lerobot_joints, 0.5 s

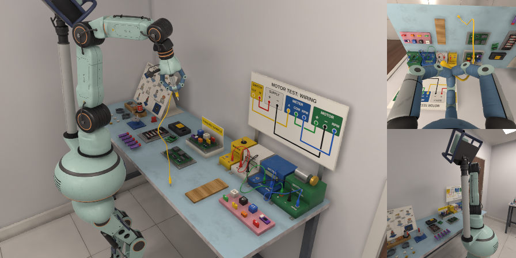R joints 62 -5 92 16 84 -123, 247 -310 494, 21 -2 -98, 47 88 9, 1, tips 0 -7 130, 9 3 133, -9 4 133. Torso joints 299. Base. Camera -390 -1388 998, 49 73 -48, 83 -56 -2
{"j1.pos": 61.6, "j2.pos": -5.2, "j3.pos": 91.9, "j4.pos": 15.8, "j5.pos": 83.6, "j6.pos": -123.4, "grip.pos": 1, "thumb_x.pos": 0.0, "thumb_y.pos": -7.0, "thumb_z.pos": 130.0, "index_x.pos": 9.1, "index_y.pos": 3.3, "index_z.pos": 133.2, "middle_x.pos": -8.5, "middle_y.pos": 3.7, "middle_z.pos": 133.1, "t1.pos": 298.6, "forward.pos": 0.0, "left.pos": 0.0, "turn_left.pos": 0.0}

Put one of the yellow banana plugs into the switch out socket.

{"j1.pos": 51.9, "j2.pos": 1.4, "j3.pos": 91.0, "j4.pos": 22.7, "j5.pos": 70.4, "j6.pos": -101.1, "grip.pos": 0, "thumb_x.pos": 0.0, "thumb_y.pos": -4.5, "thumb_z.pos": 129.0, "index_x.pos": -0.3, "index_y.pos": -0.1, "index_z.pos": 126.7, "middle_x.pos": 1.4, "middle_y.pos": -0.3, "middle_z.pos": 126.1, "t1.pos": 298.6, "forward.pos": 0.0, "left.pos": 0.0, "turn_left.pos": 0.0}
